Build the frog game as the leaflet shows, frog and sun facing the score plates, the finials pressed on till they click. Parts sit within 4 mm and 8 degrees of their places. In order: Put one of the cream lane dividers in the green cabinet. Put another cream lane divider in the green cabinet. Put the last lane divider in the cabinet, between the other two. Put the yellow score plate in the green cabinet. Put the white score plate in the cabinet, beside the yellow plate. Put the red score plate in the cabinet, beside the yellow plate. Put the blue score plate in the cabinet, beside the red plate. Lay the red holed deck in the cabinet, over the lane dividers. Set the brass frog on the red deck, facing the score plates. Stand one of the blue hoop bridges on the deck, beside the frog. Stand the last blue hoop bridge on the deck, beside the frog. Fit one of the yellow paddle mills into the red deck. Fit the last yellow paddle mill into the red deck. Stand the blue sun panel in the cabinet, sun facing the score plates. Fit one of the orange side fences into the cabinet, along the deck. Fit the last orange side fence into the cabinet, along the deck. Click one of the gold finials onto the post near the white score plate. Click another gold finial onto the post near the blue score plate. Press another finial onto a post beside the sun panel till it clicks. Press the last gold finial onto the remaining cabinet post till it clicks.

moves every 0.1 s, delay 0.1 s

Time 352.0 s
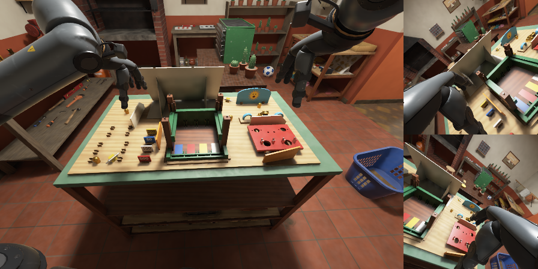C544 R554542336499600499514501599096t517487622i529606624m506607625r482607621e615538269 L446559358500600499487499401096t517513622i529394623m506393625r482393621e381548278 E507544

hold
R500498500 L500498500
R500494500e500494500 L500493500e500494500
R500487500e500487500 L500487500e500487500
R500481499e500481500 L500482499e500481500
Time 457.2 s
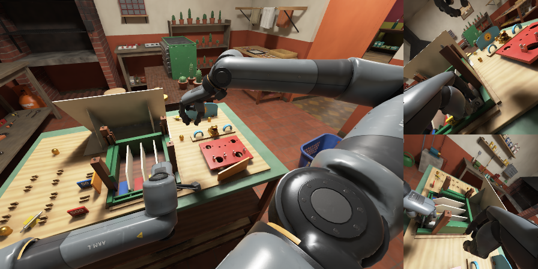C539 R492576362498600504404498528013t517532623i525562625m506562625r487541566e592526308 L470622330494598520530521407001t517461624i524444625m506444624r486458556e402575249 E461540

hold
Lt501494499i500504499m500503499
Lt499500500i500501500m500501500
Lt500501500i500499500m500499500
Lt500501500i500498500m500498500
Lt500502500i500498500m500497500
Lt500502500i500497500m500497500
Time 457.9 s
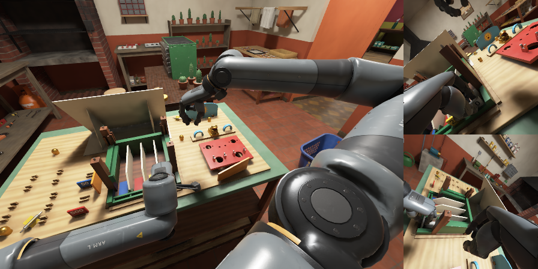C540 R492576362498600504404498528013t517532623i525562625m506562625r487541566e592526308 L469622330494598520530521407006t517464624i525442625m506441625r486458556e402575249 E461540

Lt500505499i500496499m500496499r500501504
Lt500503499m500498499r500502506
Li500498500m500499500r500502508
Lt500501500
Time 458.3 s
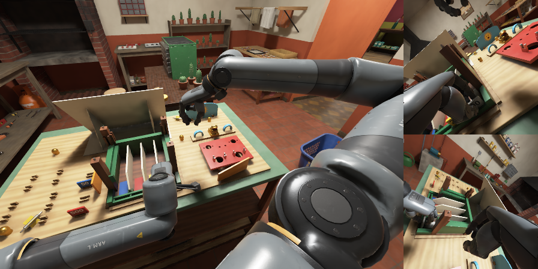C539 R492576362498600504404498528013t517532623i525562625m506562625r487541566e592526308 L469622330494598520530521407013t517467623i525438625m506438624r487460562e402575249 E461540

L500491500r500500504
L500477499e497488503
L490472491499500500500t500505500i500496499m500496500
L474479477497500500500i500496500r500500501
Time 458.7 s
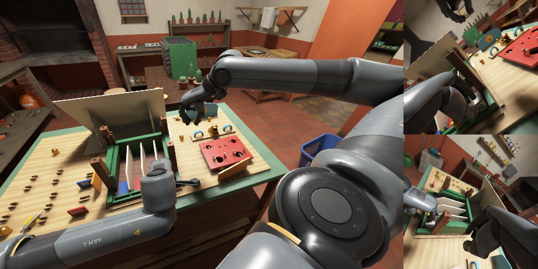C540 R492576362498600504404498528013t517532623i525562625m506562625r487541566e592526308 L469615329494598520530521407014t517468623i525438625m506438625r487460566e401573249 E461540

L461489466496500499500e467489462
L455496461496501499500
L453499462496500499500
L452500465496500499500e473488441
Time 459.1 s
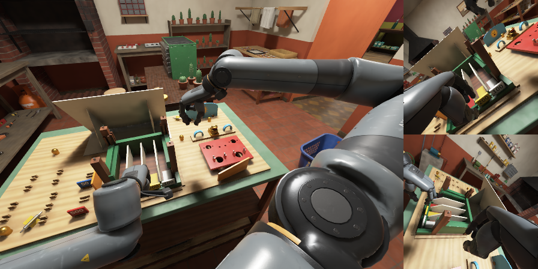C539 R492576362498600504404498528013t517532623i525562625m506562625r487541566e592526308 L450611313495599514530515406022t516473623i525434625m506434625r487460567e386567228 E461540

L450501471495500499500e478480442
L446500479495500499500
L443500488495500499500
L441500497495500499500
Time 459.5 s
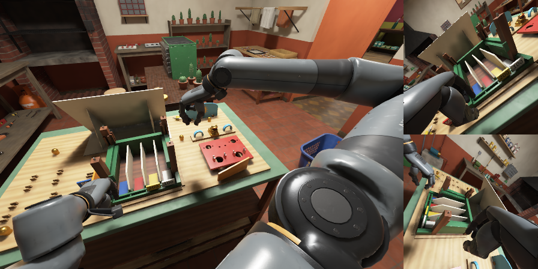C539 R492576362498600504404497528013t517532623i525562625m506562625r487541566e592526308 L426611304497600507530508405022t516473623i525434625m506434625r487460567e378559205 E461540

L440500504495500498500
L441500508495500498500e499480486
L450504508496500499500
L466513505
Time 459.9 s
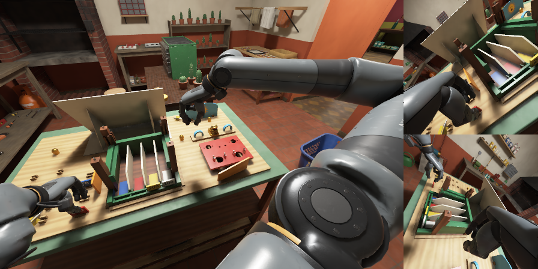C539 R492576362498600504404498528013t517532623i525562625m506562625r487541566e592526308 L404612306499600501530501404022t516473623i525434625m506434625r487460567e378552198 E461540

L483516502499500500500
L494509501
L500502500
hold
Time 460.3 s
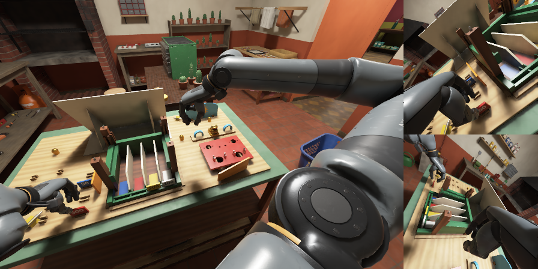C539 R492576362499600504404498528013t517532623i525562625m506562625r487541566e592526308 L398617307500600499529499404022t516473623i525434625m506434625r487460567e378553197 E461540

hold
hold
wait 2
L500507500500496500500
L500515499500492499500
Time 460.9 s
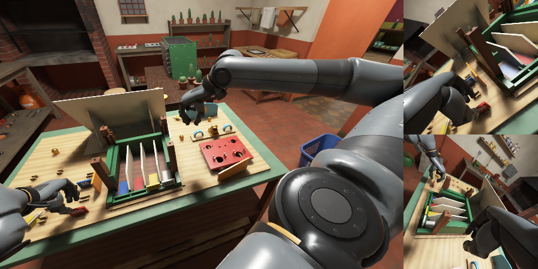C539 R492576362499600504404498528013t517532623i525562625m506562625r487541566e592526308 L398617307500600499529499404022t516473623i525434625m506434625r487460567e378553197 E461540

L500519499500494499500
L499517499
L500510500
L500503500
